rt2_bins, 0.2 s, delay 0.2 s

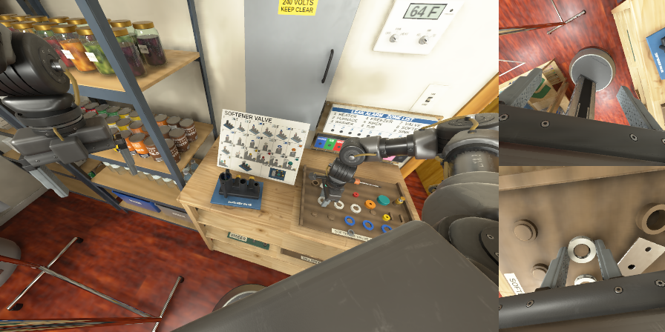R 375 -474 864, 0 0 -100, 88 -48 0, 38. L 435 196 1245, -10 11 -99, 25 -96 -13, 110. Head -20 48. Camera 124 -27 1524, 63 -23 -74, -34 -94 0

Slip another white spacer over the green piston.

0 128 128 137 128 128 128 180 128 128 128 128 128 128 0 128 128
